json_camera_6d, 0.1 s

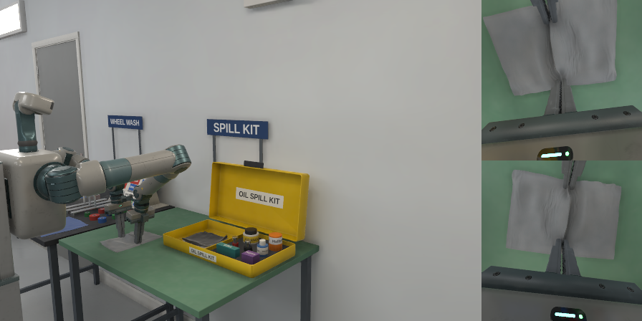R -495 385 1922, -17 93 33, 67 -13 73, 5. L -602 374 2013, 8 99 11, -67 14 -73, 2. Base. Camera 697, -1 -99 -16
{"right": {"position": [-0.495, 0.385, 1.922], "rotation": [-0.722, -0.346, 0.599, 0.670, -0.133, 0.730], "gripper": 0.005}, "left": {"position": [-0.602, 0.374, 2.013], "rotation": [0.741, 0.016, -0.672, -0.667, 0.137, -0.732], "gripper": 0.002}, "base": [0.000, 0.000, 0.000]}

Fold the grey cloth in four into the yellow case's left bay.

{"right": {"position": [-0.495, 0.380, 1.921], "rotation": [-0.721, -0.345, 0.601, 0.671, -0.130, 0.730], "gripper": 0.007}, "left": {"position": [-0.602, 0.367, 2.013], "rotation": [0.741, 0.017, -0.672, -0.667, 0.133, -0.733], "gripper": 0.000}, "base": [0.000, 0.000, 0.000]}
